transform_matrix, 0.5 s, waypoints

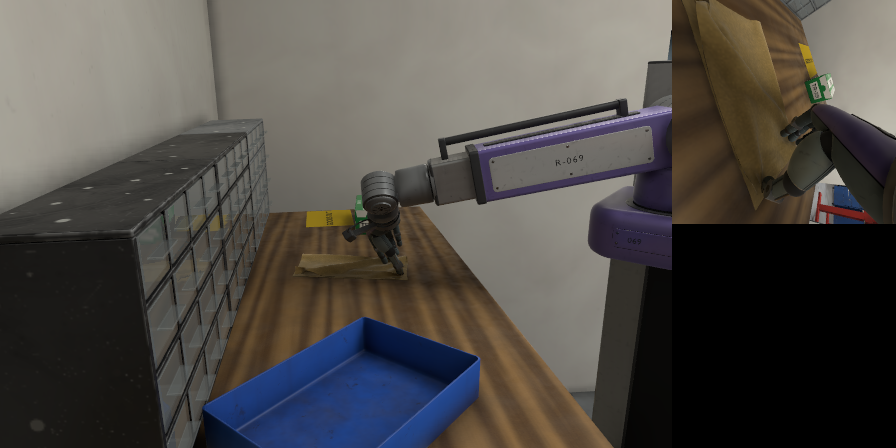R 220 -493 16, -34 21 -92, -53 -85 1, 64, tips 15 6 122, 21 84 123, 4 87 123, -12 86 119, -28 87 105. Camera 1093 163 423, -70 -66 -28, -68 73 -3
matrix: 0.774 -0.531 -0.345 0.220 -0.488 -0.847 0.209 -0.493 -0.403 0.007 -0.915 0.016; gripper: 0.064; thumb: 0.015 0.006 0.122; index: 0.021 0.084 0.123; middle: 0.004 0.087 0.123; ring: -0.012 0.086 0.119; little: -0.028 0.087 0.105

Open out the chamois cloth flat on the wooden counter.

matrix: 0.774 -0.531 -0.345 0.223 -0.488 -0.847 0.210 -0.488 -0.403 0.006 -0.915 0.017; gripper: 0.044; thumb: 0.016 0.016 0.122; index: 0.021 0.074 0.123; middle: 0.004 0.078 0.123; ring: -0.012 0.074 0.119; little: -0.028 0.076 0.107
